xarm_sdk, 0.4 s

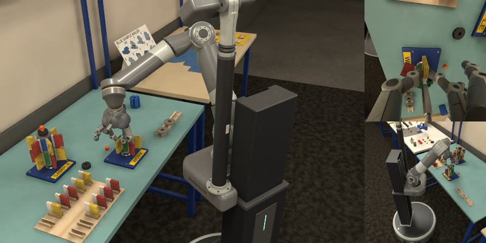R 418 310 126, 23 -10 -97, 82 55 13, 3, tips 0 -14 175, 30 95 176, 0 13 177, -30 95 176. Base. Camera -800 831 986, 70 -49 -51, -58 -82 -1
arm.set_servo_cartesian([418.1, 309.9, 126.0, 172.1, 12.1, 122.3])
arm.set_gripper_position(19)
arm.move_thumb(0.0, -14.2, 175.3)
arm.move_index(30.3, 95.3, 175.8)
arm.move_middle(0.0, 12.5, 177.5)
arm.move_ring(-30.3, 95.4, 175.8)
base.move(0.0, 0.0, 0.0)

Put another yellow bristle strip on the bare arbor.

arm.set_servo_cartesian([418.3, 309.7, 116.4, 172.1, 12.1, 122.2])
arm.set_gripper_position(0)
arm.move_thumb(0.0, 5.0, 166.1)
arm.move_index(30.3, 95.0, 175.9)
arm.move_middle(0.0, -16.8, 161.3)
arm.move_ring(-30.3, 95.0, 176.0)
